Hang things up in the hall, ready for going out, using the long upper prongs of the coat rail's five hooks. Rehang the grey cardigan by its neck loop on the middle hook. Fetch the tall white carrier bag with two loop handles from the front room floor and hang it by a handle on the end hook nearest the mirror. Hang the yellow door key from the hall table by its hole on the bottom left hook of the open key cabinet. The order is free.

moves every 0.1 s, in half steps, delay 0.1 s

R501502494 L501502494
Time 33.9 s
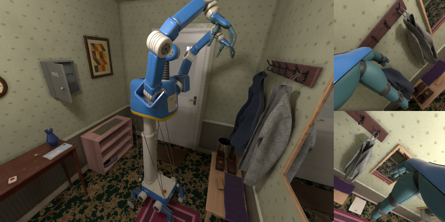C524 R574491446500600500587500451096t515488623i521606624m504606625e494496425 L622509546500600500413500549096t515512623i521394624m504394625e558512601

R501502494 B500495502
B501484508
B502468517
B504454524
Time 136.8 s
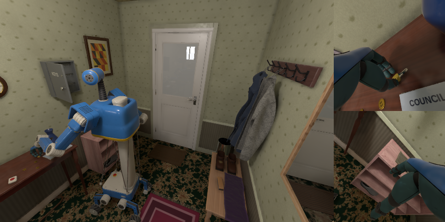C524 R345750603501600504408500539096t515488623i521606624m504606625e443672570 L204739494499600493600501500016t515469625i521438625m504437626e299682447

L500502500499500494500
L500506498
L502508496
L502506498
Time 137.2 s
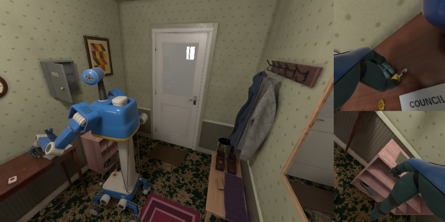C524 R345750603501600504408500539096t515488623i521606624m504606625e443672570 L204739494503600493600497500016t515469625i521438625m504437626e297681448

hold
hold
hold
hold
L504506496
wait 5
Lt500497499m500501499
Lt500493498i500503499m500503499
Lt501491498i500504499
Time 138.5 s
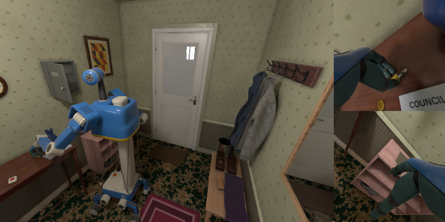C524 R345750603501600504408500539096t515488623i521606624m504606625e443672570 L204740494502600493600497500015t515467624i521438625m504438625e297681449

hold
L504504498
hold
hold
L502506498
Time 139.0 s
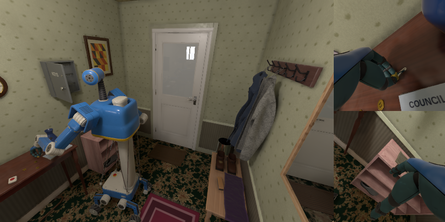C524 R345750603501600504408500539096t515488623i521606624m504606625e443672570 L204740494503600493600497500006t516461623i521441624m504440625e297681449

hold
Lt500498499
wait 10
L502500498
L504498498
L504494496
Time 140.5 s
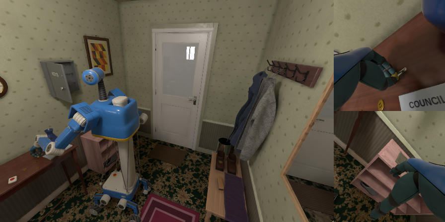C524 R345750603501600504408500539096t515488623i521606624m504606625e443672570 L204740494503600493600497500006t515462623i521441624m504440625e297681449

L502488496
L502480498
L502476498
L502472498
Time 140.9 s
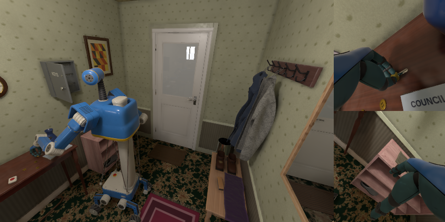C524 R345750603501600504408500539096t515488623i521606624m504606625e443672570 L204737494503600493600497500006t515461623i521441624m504440625e297681448

L502466498t500498500i500502500m500501500
L502458498
L502458498t499502502i500501501m500503501
L502474498t499501502i500502501m500504501
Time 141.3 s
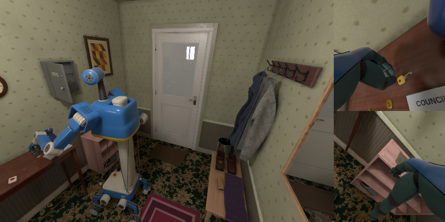C524 R345750603501600504408500539096t515488623i521606624m504606625e443672570 L204731494503600493600497500003t516460622i521442624m504441625e296679446

Lt500500502i500503501
L502500498t500497500i500504500m500505500
Lt500510500i500492500m500491500
R502500498 L504502500t500519500i500485500m500488499
